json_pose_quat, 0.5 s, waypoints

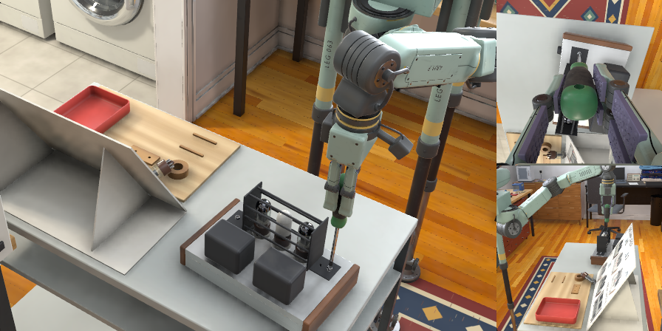R 763 127 231, 0 0 -100, 100 0 0, 31. Base. Camera 1631 356 1037, -69 -32 -65, -45 89 4
{"arm": {"position": [0.763, 0.127, 0.231], "rotation": [0.000, -0.709, -0.706, 0.001], "gripper": 0.031}, "base": [0.000, 0.000, 0.000]}

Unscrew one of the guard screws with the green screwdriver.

{"arm": {"position": [0.765, 0.126, 0.231], "rotation": [0.000, -0.981, -0.195, 0.001], "gripper": 0.019}, "base": [0.000, 0.000, 0.001]}
